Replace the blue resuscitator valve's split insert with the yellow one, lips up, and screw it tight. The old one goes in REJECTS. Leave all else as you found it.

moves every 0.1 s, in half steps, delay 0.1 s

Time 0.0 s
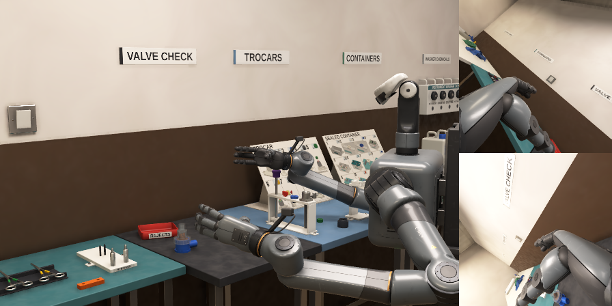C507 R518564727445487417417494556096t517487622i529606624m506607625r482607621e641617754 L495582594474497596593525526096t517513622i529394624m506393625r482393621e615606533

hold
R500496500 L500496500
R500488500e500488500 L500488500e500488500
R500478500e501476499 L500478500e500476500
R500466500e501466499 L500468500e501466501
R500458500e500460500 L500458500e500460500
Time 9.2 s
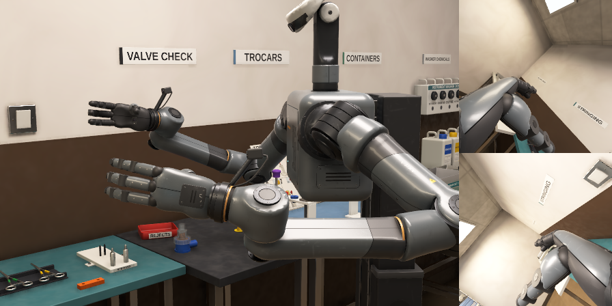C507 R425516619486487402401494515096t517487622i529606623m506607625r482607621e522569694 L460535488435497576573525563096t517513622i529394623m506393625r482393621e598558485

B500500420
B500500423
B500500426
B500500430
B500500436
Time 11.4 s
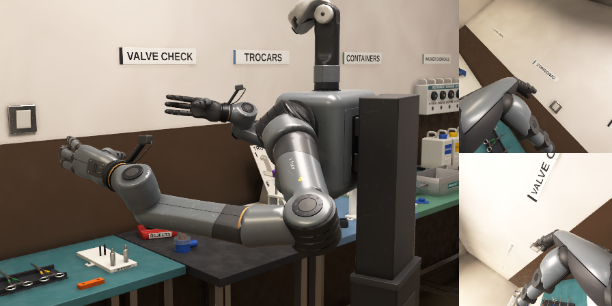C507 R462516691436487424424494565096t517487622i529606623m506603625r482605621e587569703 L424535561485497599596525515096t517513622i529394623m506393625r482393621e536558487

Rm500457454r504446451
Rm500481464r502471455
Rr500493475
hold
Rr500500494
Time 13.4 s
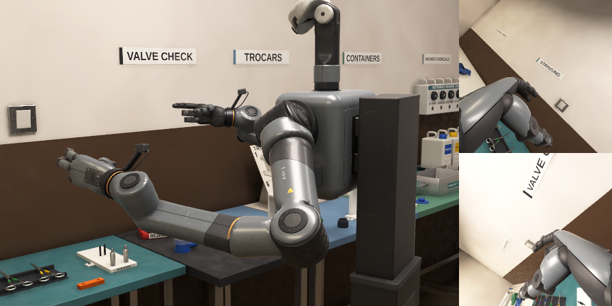C507 R466524690434494425425497567050t517499624i527588625m506544575r487540567e594568704 L418544571479502598595524520078t517501624i528407625m506406625r487459567e529566492

R529566492508504483500t500509500i499489500 L491566600477502493500t500488500i499510500m500511500
R531566490509504481500t500509500i500496500 L501562600473506494500i500504500m500505500
R529566492509504481500t500508500i500496500 L512556603471512496500t500497500i500503500m500504500
R529568492508504483500t500507500 L521554605472518499500t500498500
R529568492508504483500t500500499i500494499m500500499 L528552606472520501500t500496499i500504499m500504499r500500499e417472505
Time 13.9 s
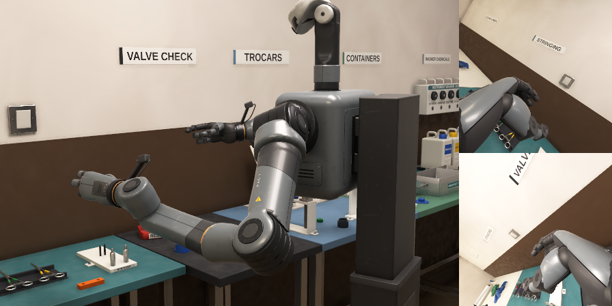C507 R473543688431511429429504570031t517513624i526576625m506544575r487540567e609562704 L417562599483524596597523512051t517487624i527420625m506419625r487459567e513570497

R526568492509504481500t501514498i499482496m500500497r500500498 L533548603469524504500t500499500i500501500m500501500e408462509
R526568492509504481500t500502500i500501500m500500499r500501500 L539544603468528509500t500496500i500503500m500502500e404458516
R529568492509504481500t500502500m500500501 L546540604468532511500t500501500i500499500m500499500
R529568492508504483500r500500501 L553538602468534514500i500499500m500499500
R528566493508504483500m500500501 L556538599468538517500
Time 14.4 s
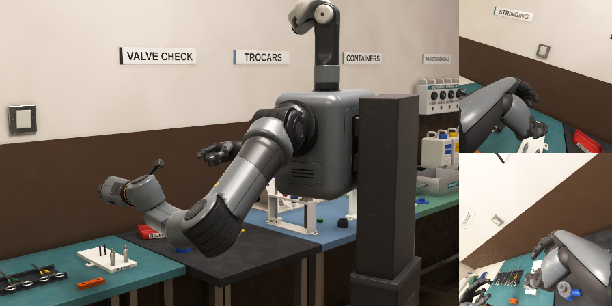C507 R481563686431528433433511574021t517520624i526570625m506544574r487540567e619553704 L428576628502550587594528481045t517484624i526423625m506422624r487459566e489562502

R528566493509504481500 L559538599469542523500
R526566492509504481500 L560536600466546529500
R528566490509504481500 L559538599466552534500
R528568493509504481500 L559540599466558537500
R528566493508504483500 L556542596465560538500e420408627
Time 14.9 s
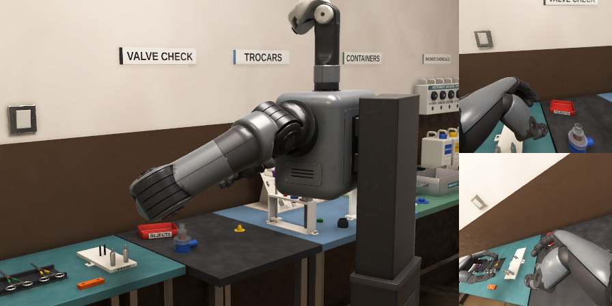C507 R489582684435545439439516577023t517519623i526574625m506544575r487540567e624552702 L444588655517576563569536437048t517485623i526421625m506421624r487459566e464549521

R526564492508506483500 L545542587467562540500e435394640
R526564492508506483500 L536540576468564538500e456384652
R526564492508504483500 L530538565468564536500
R526562492508504483500 L524532557468566533500
R526560492508504483500 L519526547469570528500
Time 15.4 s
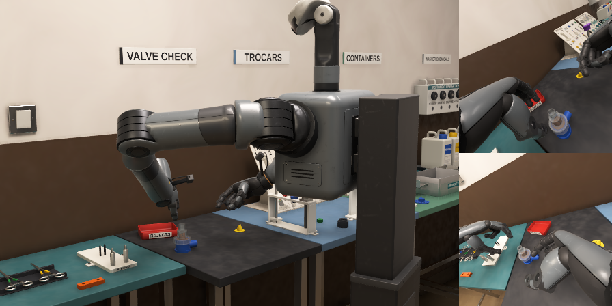C507 R497601682440559446445520581023t517519623i526574625m506544575r487540567e627558696 L456601676512596526507525404048t517485623i526421625m506421624r487459566e450522560

R524554492508504485500 L516514536471568523500
R518544495506502487500 L512504522478554515500
R511530494504502490500 L509500511486536509500
R504512496 L504500501494518503500
R500502497
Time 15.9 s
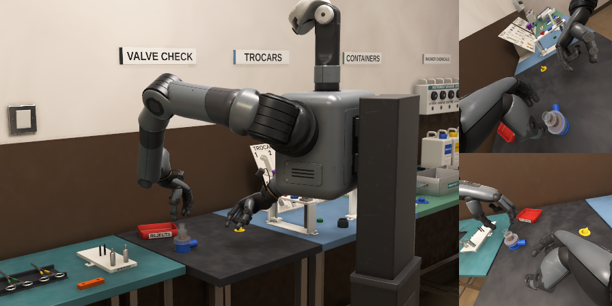C507 R503615680447569451451522584023t517519623i526574625m506544575r487540567e628562692 L460605684500600501452501412048t517485623i526421625m506421624r487459566e461507593

L501500499
hold
hold
hold
hold
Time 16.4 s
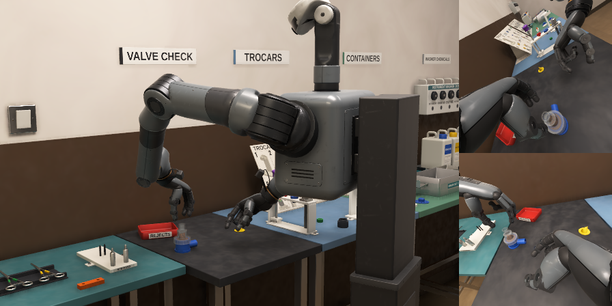C507 R503615680447570451451522584023t517519623i526574625m506544575r487540567e628562692 L460605684500600500450500413048t517486623i526421625m506421624r487459566e462507594

L500512494499500499500t500498500i500502500m500501500
L501526490t500497500i500501500
L502534491t500489499i500505499m500505499r500500498
L501536493t500499500i500501500m500501500r500501500
L501538496t500491499i500505500m500505500r500500499
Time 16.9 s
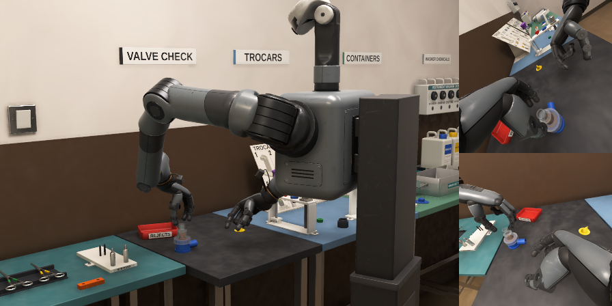C507 R503615680447570451451522584023t517519623i526574625m506544575r487540567e628562692 L460610683501600500451500413043t517482623i526423624m506423624r487459566e461510594

L501534499t500503501i500500501m500500501r500500501
L500526500r500500501
L500520500t500500501i500502500m500502500
Lt500495500i499506500m500505500
L500502500
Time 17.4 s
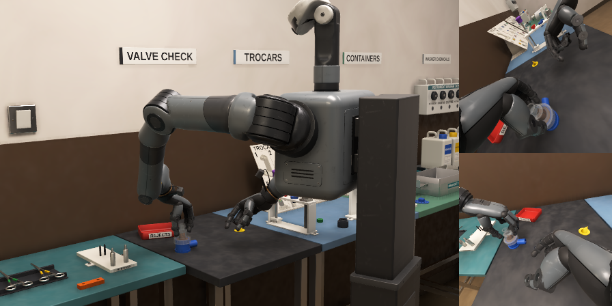C507 R503615680447570451451522584023t517519623i526574625m506544575r487540567e628562692 L460618682501600500450500413039t517480624i526425625m506425625r487460566e461517594

Lt500494500i499506500m500505500
Li500505500m500505500
Lt500492498i500505499m500503499r500500499
Lt501485496i499508498m500505498r500500497
Lt501484495m500505497
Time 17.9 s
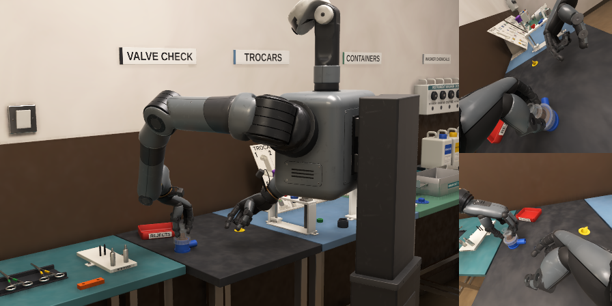C507 R503615680447570451451522584023t517519623i526574625m506544575r487540567e628562692 L460618682500600500450500413027t517475624i525432625m506432625r487460566e461517595

Lt502487497i499507498m500505498r500500497
Lt502488497r500500497
Lt502487497i499508498r500500497
Lr500500497
Lt501486496i499509498m500506498r500500497
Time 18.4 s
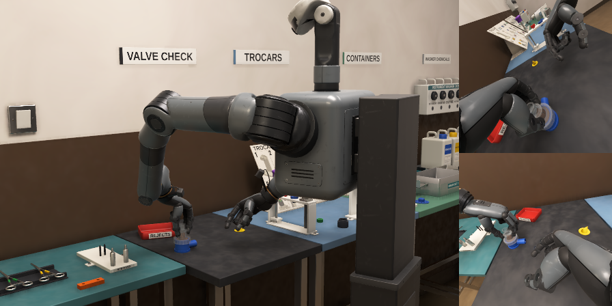C507 R503615680447570451451522584023t517519623i526574625m506544575r487540567e628562692 L460618682500600500450500413026t517473623i525431625m506432624r487460562e461517595

hold
L501492499r500499498
L506482497t502486496r500499498
L514466494
L531458487500498503500
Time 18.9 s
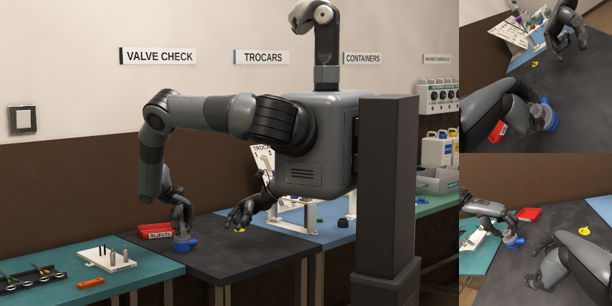C507 R503615680447570451451522584023t517519623i526574625m506544575r487540567e628562692 L461617682500600500451500413025t516473623i525431625m506432624r487459558e461515594

L560460473t502485496i499510497r500499499
L586472462500498500500t502482495i499511497m500508497
L596492457t503480494i499512497m500509497r500498499
L593512457499498499500t503479494
L572528465
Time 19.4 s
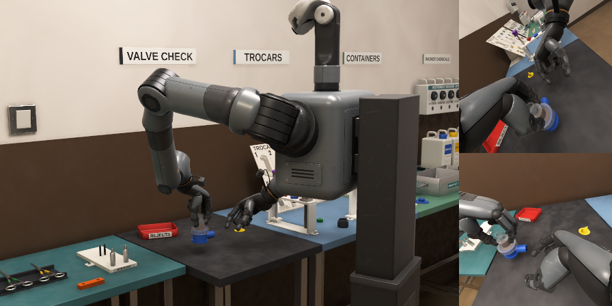C507 R503615680447570451451522584023t517519623i526574625m506544575r487540567e628562692 L478609674499600500452500412025t517473623i525432625m506432624r486458556e459504587

L547536478i499512496
L524532489
L510526495501500499500
L504518498
R500500497 L501512499
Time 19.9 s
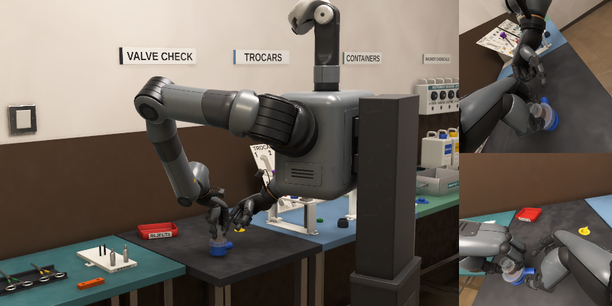C507 R503615680447570451451522584023t517519623i526574625m506544575r487540567e628562692 L490617668500600500453500412025t517473623i525431624m506432624r486457556e457510586

L501506499
L500502500
hold
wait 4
R497514500500498500500t500503500i500497500
R494532497t500507499i499493499m500500498r500500498
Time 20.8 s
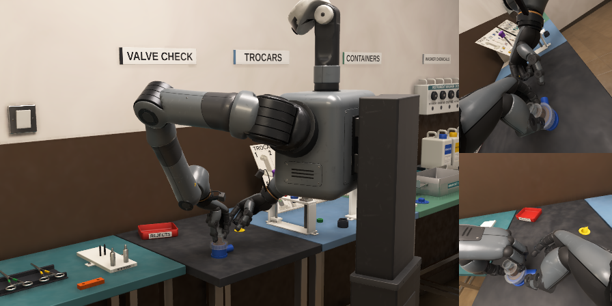C507 R503615680447570451451522584023t517519623i526574625m506544575r487540567e628562691 L490619668500600500453500412025t517473623i525432624m506432624r486457556e456511586

R491544495499498501500t500503500i500497500m500500499r500500499
R491548495t500499500i500501500m500500501
R493546496501498501500m500500501r500500501
R496540496
R498530496
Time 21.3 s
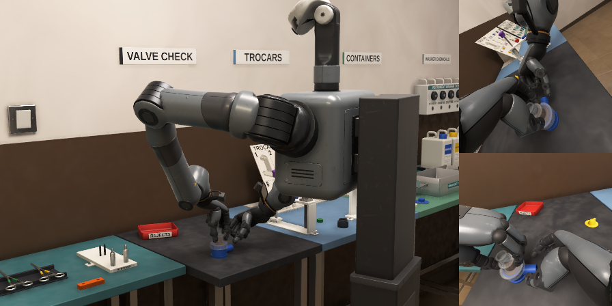C507 R501626679448569450449521583020t517521623i526572625m506544575r487540566e625567690 L490619668500600500453500412025t517473623i525432624m506432624r486457556e456511586

R499520499t500502500i500497500
Rt500508500i499491500
R500502500t500512500i499488500
Rt500506500i500494500
Rt500504499i500495498m500500499r500500499
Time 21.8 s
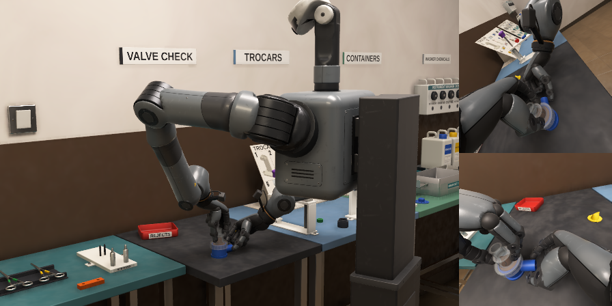C507 R500631678448569450449521583011t517527623i525565625m506544575r487540567e624569689 L490619668500600500453500412025t517473623i525432624m506432624r486457556e456511586

Rt501508497i499490496m500500497r500500497
Rt501514496i499485494
Rt501513496m500500497r500500497
Rt502514496i499484495m500500497r500500497
Rt502514496m500500497r500500497
Rm500500497r500500497
